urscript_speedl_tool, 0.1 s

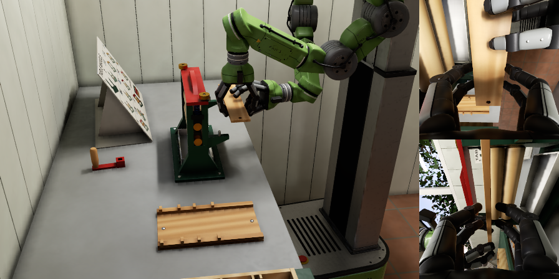R 75 581 1300, -96 -1 -29, 0 100 -1, 23, tips 18 -19 147, 18 19 147, -18 19 147, -18 -20 147. L 74 578 1220, 0 100 1, 99 0 11, 49, tips 19 32 146, 18 -33 146, -18 -33 146, -18 32 146. Base. Camera 763, -1 49 87, 100 1 0

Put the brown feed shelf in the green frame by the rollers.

speedl(in_tool([0.000, 0.000, 0.000, 0.00, 0.00, 0.00]), a=5) # right
rq_move(228) # right
set_thumb([0.000, 0.026, 0.000]) # right
set_index([0.000, -0.028, 0.001]) # right
set_middle([0.000, -0.030, 0.001]) # right
set_ring([0.000, 0.022, 0.000]) # right
speedl(in_tool([0.000, 0.000, 0.000, 0.00, 0.00, 0.00]), a=5) # left
rq_move(186) # left
set_thumb([0.000, 0.000, 0.000]) # left
set_index([0.000, 0.000, 0.000]) # left
set_middle([0.000, 0.000, 0.000]) # left
set_ring([0.000, 0.000, 0.000]) # left
set_base([0.000, 0.000, 0.00])
